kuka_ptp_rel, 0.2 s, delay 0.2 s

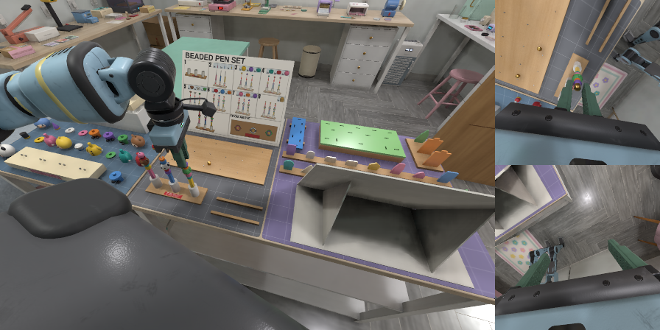R joints 25 116 19 103 119 -99 20, 389 -467 352, 0 0 -100, 0 -100 0, 110. L joints 111 75 -79 125 92 -96 -12, 398 351 159, -1 0 -100, -88 -47 0, 19. Torso joints 402. Base. Head 30 48. Camera 184 39 515, 58 33 -74, 50 -87 0

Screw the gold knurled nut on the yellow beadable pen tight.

R: PTP_REL {A1 -0.05, A2 0.01, A3 0.00, A4 -0.01, A5 0.00, A6 0.03, A7 -0.01}
L: PTP_REL {A1 -1.14, A2 0.05, A3 1.24, A4 0.13, A5 -0.32, A6 -0.05, A7 24.63}
